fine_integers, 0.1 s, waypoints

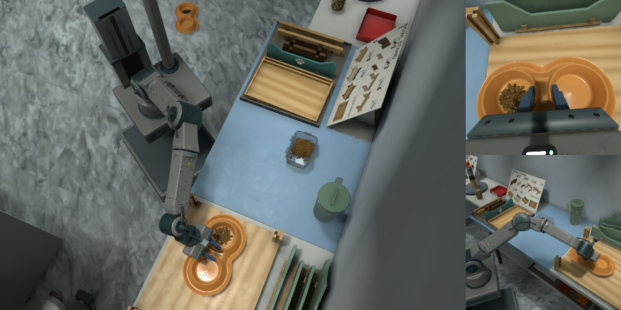R 765 -158 78, 52 28 -81, 50 -87 2, 34. Base. Camera 1022 -195 1502, -34 20 -92, 57 82 -4
76474,-15769,7792,-27564,-7475,-9088,3447,0,0,0

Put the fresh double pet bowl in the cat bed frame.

76391,-15833,6494,-27549,-7441,-9092,2527,5,1,5
